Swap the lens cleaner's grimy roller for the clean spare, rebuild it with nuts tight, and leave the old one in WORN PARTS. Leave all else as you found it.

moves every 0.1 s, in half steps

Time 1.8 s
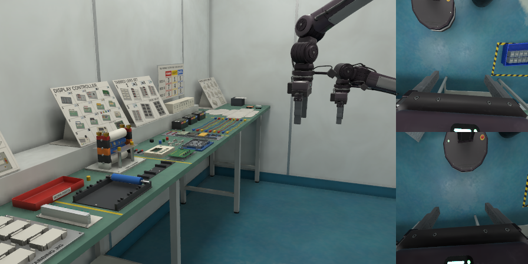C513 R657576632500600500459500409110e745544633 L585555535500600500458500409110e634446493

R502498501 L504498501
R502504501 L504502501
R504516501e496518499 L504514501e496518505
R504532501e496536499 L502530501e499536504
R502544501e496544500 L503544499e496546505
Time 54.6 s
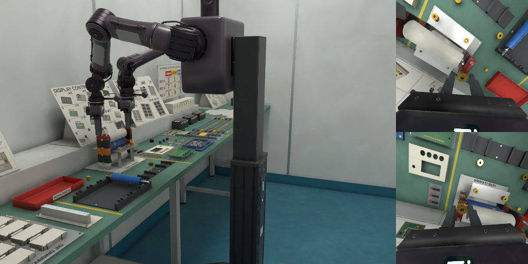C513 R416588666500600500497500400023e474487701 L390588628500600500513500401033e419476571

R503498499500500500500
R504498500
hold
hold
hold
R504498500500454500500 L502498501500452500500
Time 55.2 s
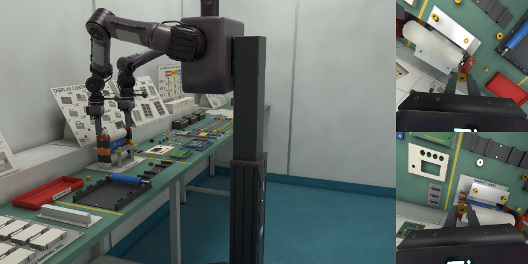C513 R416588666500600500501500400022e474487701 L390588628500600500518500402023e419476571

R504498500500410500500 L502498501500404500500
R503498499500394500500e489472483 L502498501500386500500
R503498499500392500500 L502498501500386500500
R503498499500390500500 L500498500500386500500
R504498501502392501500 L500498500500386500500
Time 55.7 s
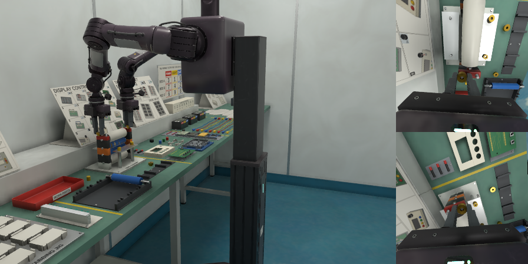C513 R416588666500600500585500447022e473481698 L390588628500600500594500467022e416484567

R504498501502392501500e492486486 L500498500502386501500
R502498501500392500500e496498494 L500498500502386501500
R502498501500394500500 L500498500500386500500
R502498501500392500500e497502497 L500498500500386500500
R502498501500392500500 L500498500500386500500e500514504
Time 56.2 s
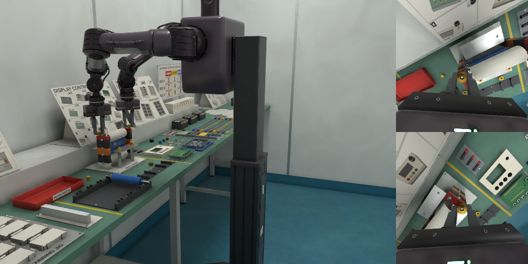C513 R416588666500600500589500545022e472478697 L390588628501600500574500568022e415492564

R502498501500394500500e497504497 L500498500500386500500e503500510
R502498501500392500500e500514504 L500498500499386502500
R502498501499392502500 L500498500499386502500e502506505
R502498501499392502500e497500497 L500498500500386500500e502496507
R502498501500392500500e498506499 L500498500500388500500e501500509
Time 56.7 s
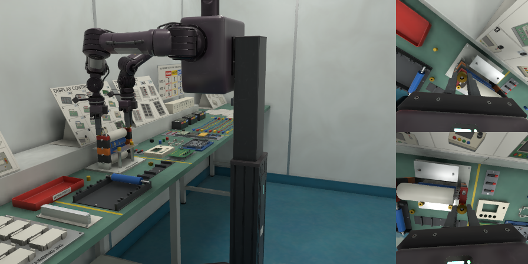C513 R416588666500600500508500600022e472478697 L390588628501600500475500597022e415492564

R502498501500392500500e497502497 L500498500499388502500e502502507
R500498500500392500500e497502497 L500498500499386502500e501502509
R501498498500392500500e498506499 L500498500500386500500e501502509
R501498498500394500500e497502497 L500498500500386500500e503498510
R503498499500392500500e497502497 L500498500500386500500e500504506
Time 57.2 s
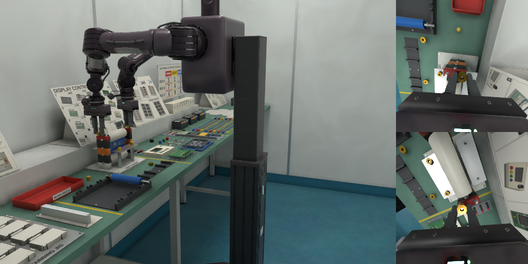C513 R416588666500600500419500559022e472478697 L390588628500600500403500525022e415492563

R503498499500392500500e497500497 L500498500500388500500e500504506
R503498499500392500500e497500497 L500498500500386500500e502500507
R503498499500392500500 L500498500500386500500e501502509
R503498499500392500500 L500498500500386500500e501502509
R503498499500400500510 L500498500500394500510
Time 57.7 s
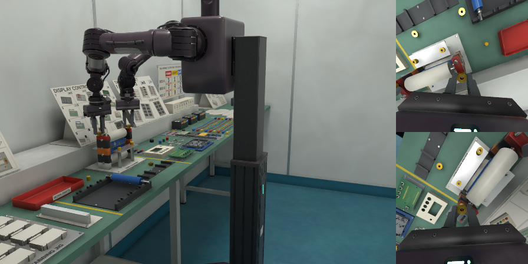C513 R416587666500600500408500462022e472475695 L390588628500600500432500427022e415492563

R503498499500438500500 L500498500500434500500
R503498499500478500500
hold
hold
L503500499500500500500
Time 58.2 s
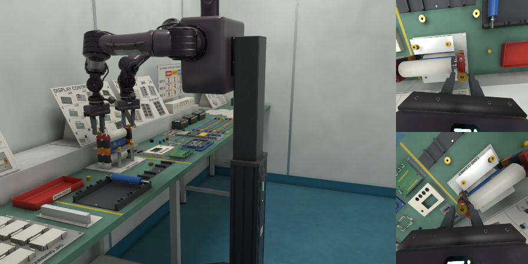C513 R416587666500600500416500445032e471473694 L390588629500600500447500415032e415494563

R503498499500508500500 L505500498500508500500
R503498499500548500500 L505500498500548500500e501486513
R503500499500590500500 L503500499500588500500
R503500499500606500500 L503498499502606501500
R503500499500610500500 L503498499500610500500
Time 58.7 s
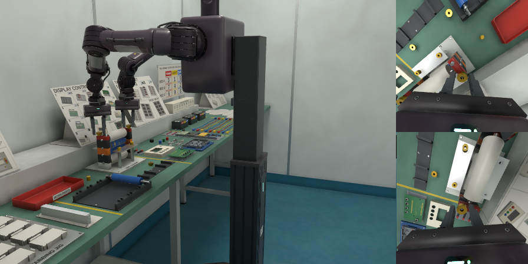C513 R416588666500600500400500509032e472478697 L390588628500600500406501466032e415490564

R503498499500612500500 L501498496499612502500e506470517
R503498499500612500500 L503498499500612500500
R503498499500610500500 L503498499500610500500
R503498499500610500500 L503498499502610501500
R503500499502610501500 L503498497500612500500e504492512
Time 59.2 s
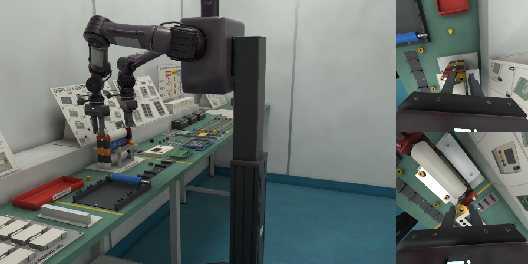C513 R416588666500600500459500591032e474487701 L390588629500600500424500565032e417482567

R501500498502612501500 L503498497500612500500e503498510
R501500498500612500500 L503500499500610500500e502504507
R503498499500610500500e498512499 L501498498500610500500e500508504
R503498499500610500500e497502497 L501498498500610500500e499508502
R503498497500610500500e494496493 L503498497502610501500e502502507
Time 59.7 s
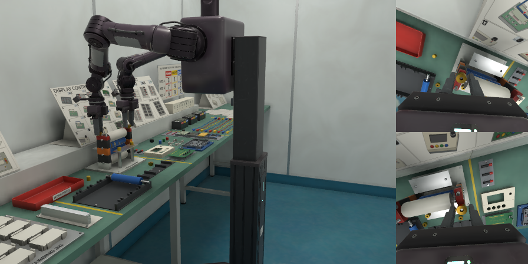C513 R416588666500600500559500581032e475491702 L390588629500600500519500598032e417482568

R503498499500612500500 L503500497502612501500e502502507
R503498499500612500500e496502494 L503498499500612500500e502504507
R503500499500612500500 L503498499500610500500e500506504
R501498498500610500500e494500493 L503498499500612500500e500506504
R503498499501610498500e494498493 L501500496500612500500e502502507
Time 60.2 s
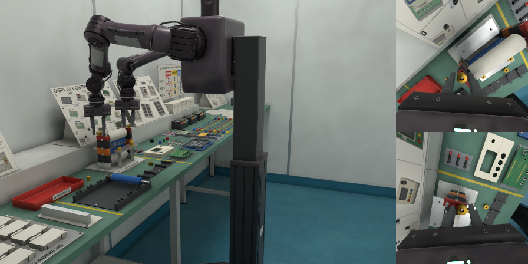C513 R416588666500600500599500488032e475491702 L390588629500600500595500531032e417481568

R503496497500612500500e494496493 L501498498500610500500e502506507
R503500497500612500500 L503498499500610500500e500508504
R503498499500610500500e496502494 L503498497500612500500e501500503
R503500499500612500500e494502493 L503498497500612500500e502496505
R503498499500612500500e494500493 L503498499500610500500e502502507
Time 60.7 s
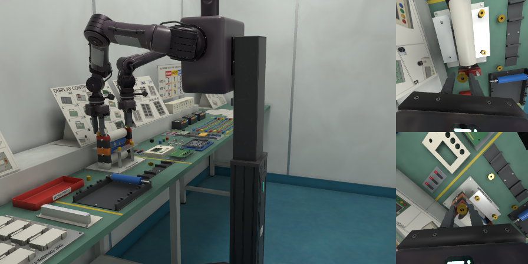C513 R416588666500600500538500408032e475491702 L390588628500600500574500433032e417481568

R504498500500610500500e495504496 L501500498500610500500e510480519
R503498499500602500480e494500493 L501500498500604500480e511480521
R503500499500564500500 L503496499500564500500e510484519
R503498499500522500500 L503498497500522500500
R503498499500504500500
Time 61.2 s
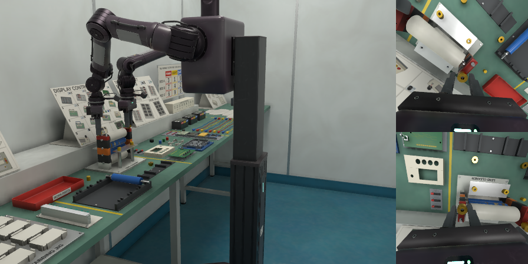C513 R416588666500600500479500402023e475491702 L390588628500600500522500402028e419476571

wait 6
R502500501
hold
hold
R502500501500452500500 L502498501500454500500
R502500501500406500500e490476488 L502498501500406500500
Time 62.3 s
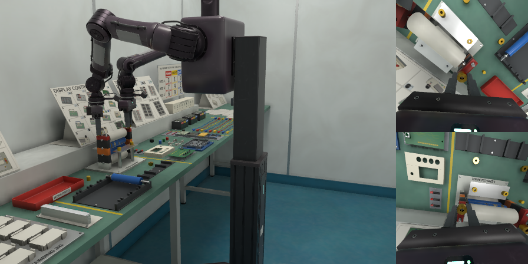C513 R416588666500600500493500400022e475490702 L390588628500600500536500407022e419477571

R500500500500390500500 L502498501502390501500
R500500500500388500500 L502498501502388501500
R500500500500388500500 L502498501502388501500
R502500501500388500500e491472484 L501498503502390501500
R502500501500388500500 L501498503500390500500
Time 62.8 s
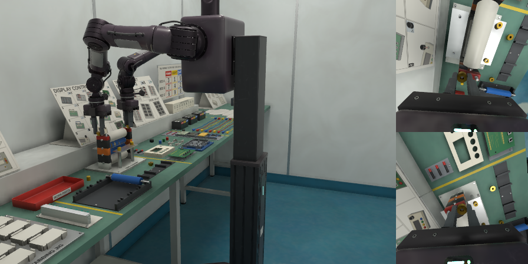C513 R416588666500600500583500444022e473482699 L390588628500600500599500485022e416485566

R502500501500388500500 L501498503502388501500
R502500501500390500500 L501498503502388501500
R502500501500390500500e496498494 L499498502500388500500
R502500501499388502500e498506499 L499498502500390500500e500512504
R502500501499388502500e496506499 L499498502500390500500e499504502
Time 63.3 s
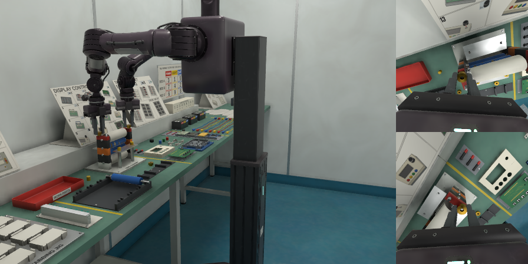C513 R416588666500600500589500545022e472479697 L391588628501600500562500579022e415492564

R502500501500390500500e495506496 L499498502499390502500e502502507
R502500501500390500500e497502497 L499498502499388502500e503498510
R502500501500388500500e497504497 L499498502499388502500e503502510
R502500501500388500500e498506499 L500498500499388502500e502502507
R502500501500390500500 L498498499500390500500e500498506
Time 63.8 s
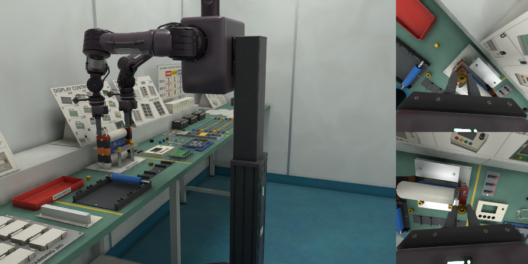C513 R416588666500600500504500600022e472479697 L391588628500600500462500592022e415492564

R502500501500388500500e497502497 L498498499500390500500e502502507
R502500501500388500500e499510502 L500498500499388502500e501502509
R502500501500390500500e498506499 L500498500500388500500e500504504
R502500501500390500500e497502497 L500498500500390500500e502504507
R502500501500388500500e499498497 L501498498500390500500e502500507
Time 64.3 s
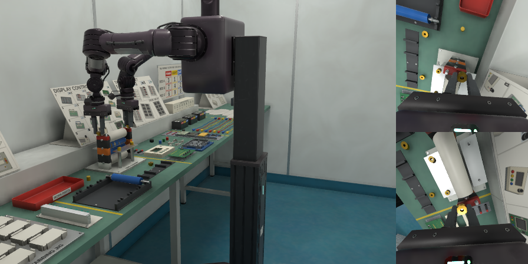C513 R416587666500600500415500553022e472478697 L390588628500600500401500512022e415492563

R502500501500388500500e497502497 L501498498500390500500e500502506
R502500501500388500500 L501498498498388499500e500504511
R502500501500390500500 L501498498498388499500e504498512
R502500501500396500510 L501498498500396500510
R502500501500436500500 L503498499500436500500e500508504
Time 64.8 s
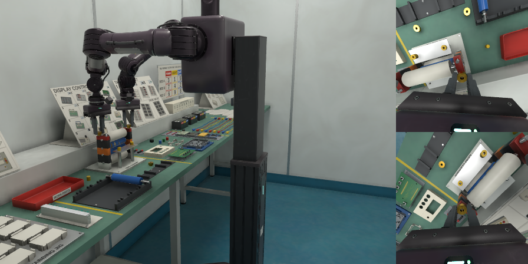C513 R416587666500600500411500454022e471474694 L390588628500600500439500421022e415493563

R502500501500478500500 L503498499500478500500
hold
hold
hold
R503498499500508500500 L503498499500508500500
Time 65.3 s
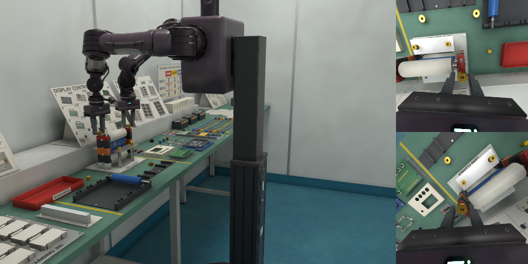C513 R416588667500600500416500446032e471473694 L390588629500600500447500415032e415493563

R503498499500546500500 L503500499500546500500
R501500498500588500500 L503500499500588500500e503480516
R501500498500608500500 L503500499500608500500
R503498499500612500500 L503500499500612500500
R504498500500612500500 L503498499500610500500e505474515
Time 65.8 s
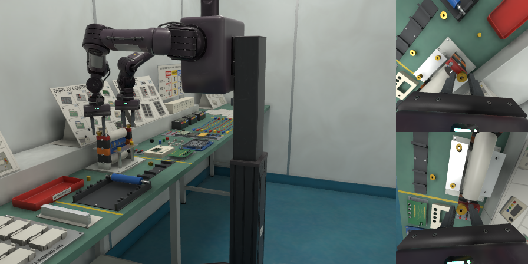C513 R416588666500600500402500520032e473480698 L390588629501600500403501476032e416488565

R503500499500610500500 L503498497502610501500
R503500499500610500500 L503498497502612501500
R503498497500610500500 L501498496499612502500
R501498498500610500500 L501498498499610502500e505492515
R500498500502612501500 L503498499500610500500e502504507
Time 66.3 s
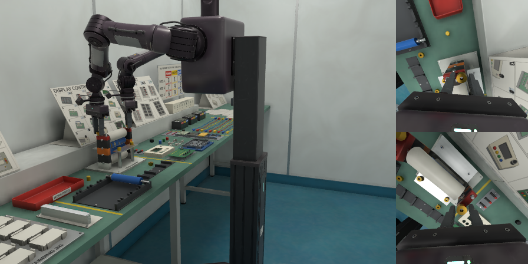C513 R416588667500600500468500595032e474488701 L390588628500600500432500573032e417481568

R503500499500612500500 L503500499500610500500e500506504
R503500497500610500500e497510497 L503498499500612500500e502504507
R503498499500610500500e494502493 L503498497500612500500e500508504
R503496497500612500500e494500493 L501498496500610500500e500508504
R503498499500612500500e496504494 L501500498500610500500e502504507
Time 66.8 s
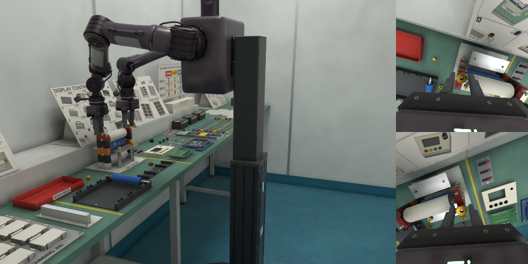C513 R416588667500600500559500581032e475491702 L390588628500600500519500598032e417482568

R503498499500610500500e494500493 L503498499502612501500e502502507
R503500499500610500500 L503498499500612500500e500506504
R503498499500612500500e494502493 L501498498500610500500e502506507
R503500499501612498500 L503500499500610500500e502504507
R501496498500610500500e492498493 L503498497500612500500e503502510
